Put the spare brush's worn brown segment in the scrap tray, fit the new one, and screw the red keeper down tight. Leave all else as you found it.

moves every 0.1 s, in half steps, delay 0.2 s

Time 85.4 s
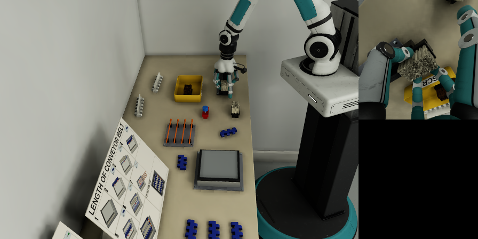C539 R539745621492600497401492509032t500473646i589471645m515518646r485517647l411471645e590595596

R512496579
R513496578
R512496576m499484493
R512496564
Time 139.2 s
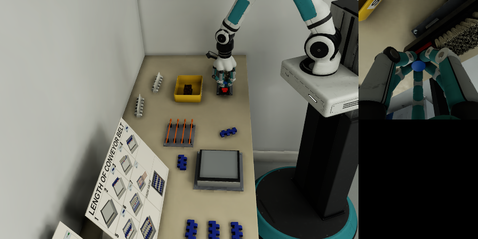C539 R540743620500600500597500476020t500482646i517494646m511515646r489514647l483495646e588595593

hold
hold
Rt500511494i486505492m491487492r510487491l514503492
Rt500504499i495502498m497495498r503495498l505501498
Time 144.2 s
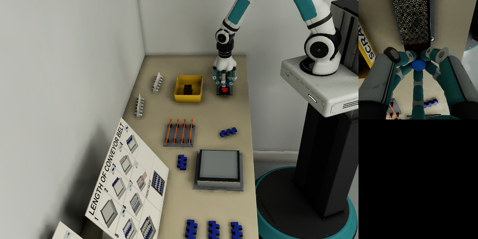C539 R540743620500600500533500406023t500481648i519494648m512516647r489516648l482494647e589595593

R502498499500608500500t500529478i462513467m477469468r523468466l538511466
R502498499500608500500t500528479i463513468m477470469r522468468l537511467
R502496499501608502500t500528480l537511468
R502496499501608502500l537510468
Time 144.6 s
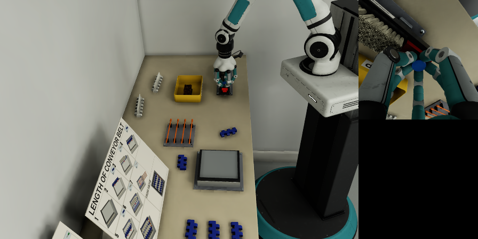C539 R540743620500600500448501415019t500483645i517494646m511514645r490514646l484495646e588595593

R502496499498608501500
R500496500498608501500
R500496500500608500500
R499496498500608500500
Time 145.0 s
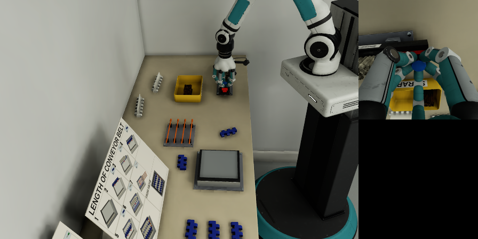C539 R540743620500600500403500477019t500483645i517494646m511514645r490514646l484496646e588595593

R499496498499608503500
R500496500499608503500
R500496500500608500500
R499496498500608500500
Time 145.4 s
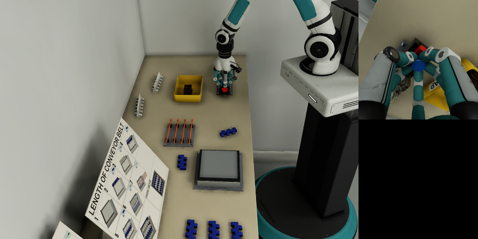C539 R540743620500600500415500553019t500483645i517494646m511514645r490514646l484495646e588595593

R500496500501608502500
R500496500501608502500i464514468m477471470r521467468l538509468
R498496501498608501500
R498496501498608501500
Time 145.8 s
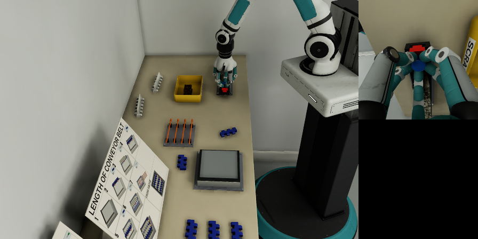C539 R540744620500600501478499598019t500483645i517494646m511514645r490514646l484495646e588595593

R498496501501608502500
R500496500501608502500
R498496501500610500500
R499496503500610500500i464515468m474472469r519466468l538506468
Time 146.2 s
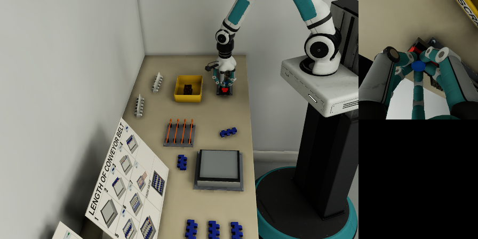C539 R540744620500600500554500584019t500483645i517494645m512514645r491515646l484496646e588595593

R499496503498608501500i465517468r517465468l537503469
R499496503499588503500i465519468m471474469r515465469l537502470
R499496503500562500500i466521468m469476470r513463469l538498470
R499496503500536500500t501527480i468524469m467478470r510462469l539493470
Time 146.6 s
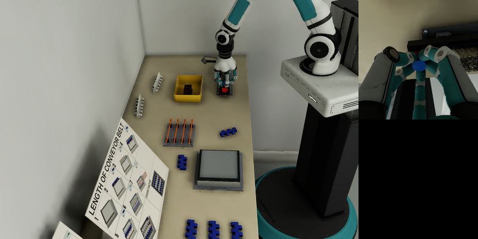C539 R540744620500600500597500523019t500483645i515489645m516510645r496517645l484501645e588595593

Rt501527480i469526469m466480470r508461469l539490470
hold
Rt501527480i470527469m464480470r508460468l540488469
R501496504500504500500t501527481i470528469m463481470r507459468l540487469
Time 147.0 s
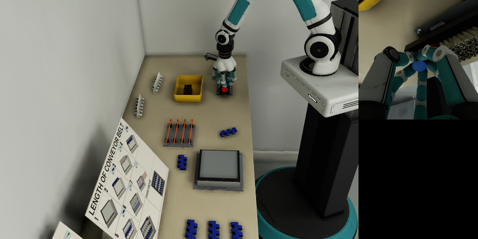C539 R540744620500600500600500503020t500483645i514488645m517509645r498517645l485501645e588595593

R501496504500518500500t501527480i470529468l540486468
R501496504500534500500t502527480i471530468m462482469r506458467l541484468
R501496504500534500500t502527480i471531468l541483467
R502496503501524502500t502527480i471532468m462482469r506458467l541482468
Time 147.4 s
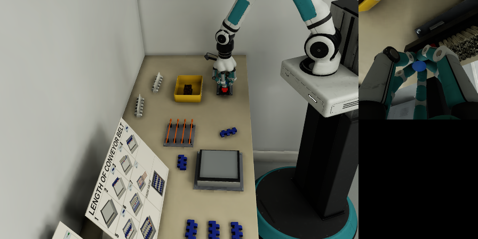C539 R540744620500600500600500496020t500483645i514489645m517509645r497517645l484501645e588595593

R502496503501514502500t502527480m461483469r505457467l542480467
R502496503500508500500t502527480i472534467l542479466
Rt502527480m460483468r504457466
Rt502527480m460484469r503456466
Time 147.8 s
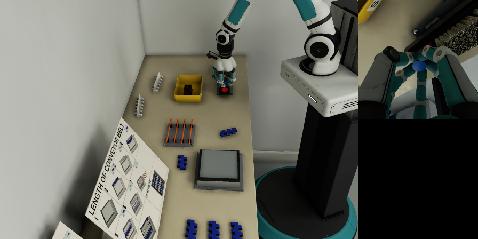C539 R540744620500600500599500483019t500483645i514489645m516510645r497517645l484501645e588595593

Rt502524484i472529470m464482471r507459468l541485468
Rt501511494i485513489m484489490r506480488l522496488
R501496502500500500500t500499500i501500500m501500500r501500500l501500500
R501494502r499500500l499500500
R501494502500498500500i501501500m500502500r499500500
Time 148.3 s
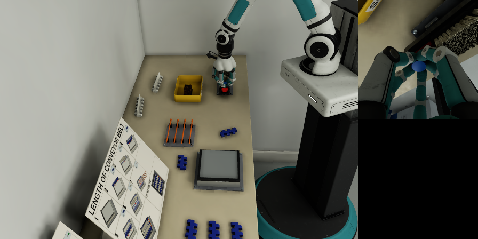C539 R540744620500600500598500483021t500482645i514488645m517510645r497518645l483501645e588595593

R503488501t500500499i501501499r499499499
R503480501t500498500i502500500m500502500r499500499l500498499
R503462501t500493500i507500500m502507500r494503499l495495499
R503444501500502500500t500489501i512501501m503511501r489506500l490491500
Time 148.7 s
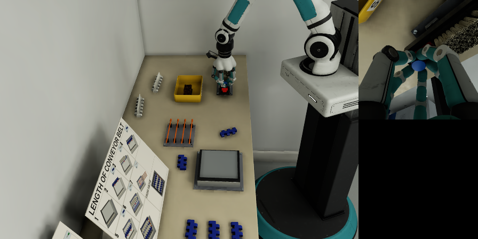C539 R540742620500600500599500484025t500481645i516488645m518512645r495520646l480501646e590594592

R502430499t500487501i514501501m504514501r487508501l487491501
R502422499500504500500t500488500i514500501m504513501r488509501l487492501
R502422499t500488500i513498501m505512501r490509501l488494501
R502430499500502500500t500488501i513497501m506511501r492509501l489495501
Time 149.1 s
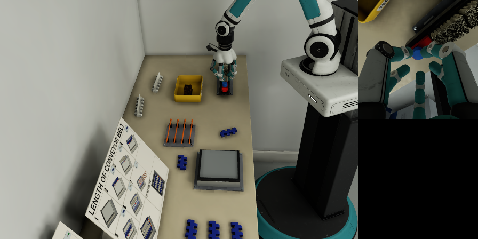C539 R540730620500600500599500483045t500469646i527489646m520523646r484526646l471493646e599589587

R502450499t500488500i512497500m507511500r492509500l489495500
R501468502t500489500i512497500m507511500r492509500l489496500
R501484502t500489500i512497500m507510500r492510500l488496500
Rt500489500i512496500m507510500r493510500l488496500
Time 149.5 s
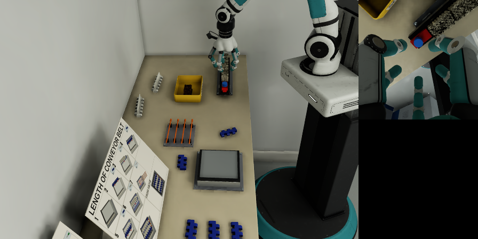C539 R540717620500600500598500481074t500454647i542486646m527536647r474536647l458486646e606586583

Rt500489500i512496500m507510500r493510500l488496500
Rt500489500i512496500m507510500r493510500l488496500
Rt500488500i511496500m507510500r493510500l489496500
Rt500488500i511496500m507510500r493510500l489496500
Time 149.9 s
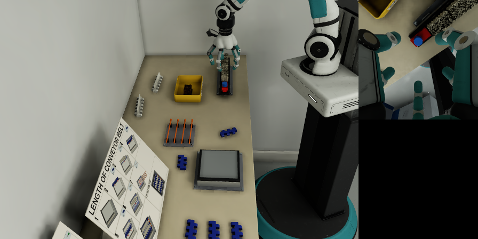C539 R540716620500600500598500481102t500440647i556482647m535548647r466547647l444482647e607586583

Rt500488500i511497500m507510500r493510500l489496500
Rt500489500i511497500m507510500r493509500l489496500
Rt500489500i511497500m507509500r493509500l489497500
Rt500489500i511496500m506509500r493509500l489497500
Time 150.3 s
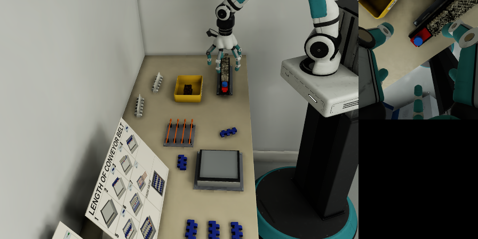C539 R540716620500600500598500481132t500426647i569477647m544560647r457559647l431477647e607586583

Rt500490500i511496500m506508500r493509500l489497500
hold
Rm502503500r498503500
Rt500499500i501500500
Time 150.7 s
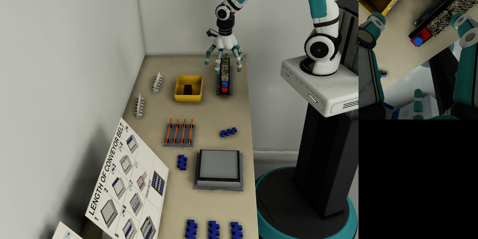C539 R540716620500600500598500481158t500412647i584473647m552571647r448571647l416473647e607586583

hold
hold
hold
hold
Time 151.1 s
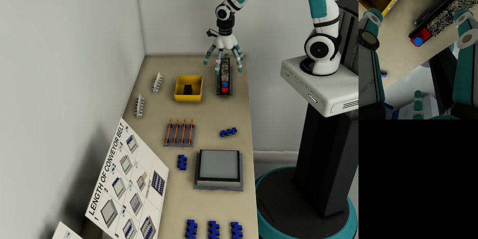C539 R540716620500600500598500481158t500410647i586472647m553573647r447573647l415472647e607586583

hold
hold
hold
hold
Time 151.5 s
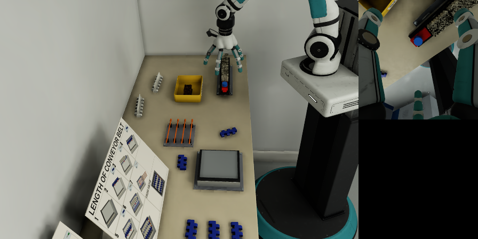C539 R540716620500600500598500481158t500410647i586472647m553573647r447573647l415472647e607586583

hold
hold
hold
hold
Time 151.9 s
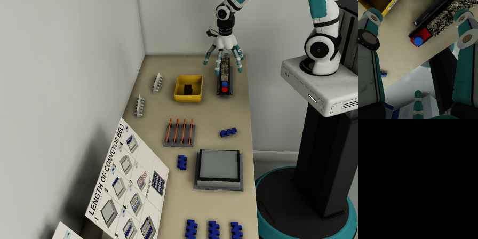C539 R540716620500600500598500481158t500410647i586472647m553573647r447573647l415472647e607586583

done
